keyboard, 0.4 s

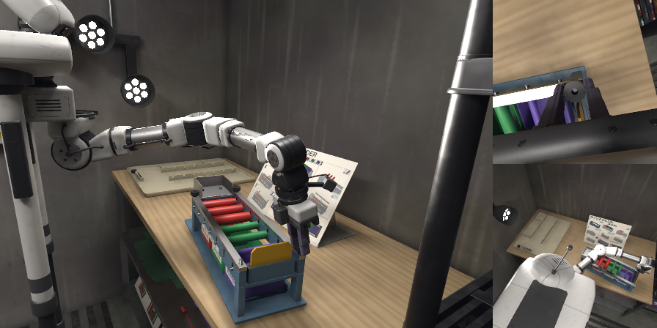R 135 362 638, 22 97 8, 39 -1 -92, 29. Base. Camera 516, 1 27 96, 100 -4 0

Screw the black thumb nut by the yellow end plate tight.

> r3 w1 k4 e1 j12 z14
